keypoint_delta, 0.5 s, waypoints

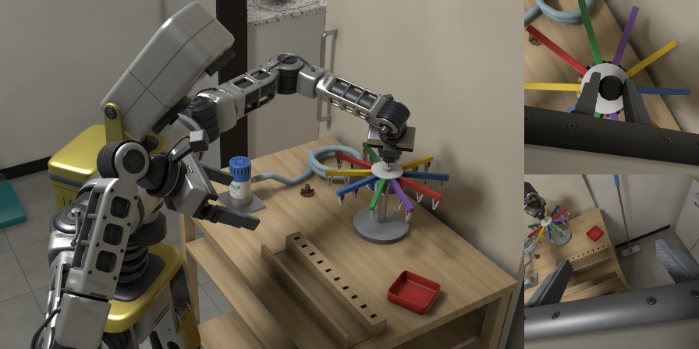R -35 690 962, 77 55 33, 36 5 -93, 110. L 332 998 1599, 13 82 56, 98 -1 -21, 30. Base. Camera 1236, 0 55 83, 100 -1 0

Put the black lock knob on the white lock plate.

R500500500 L500503501470501506527500493 B500500500
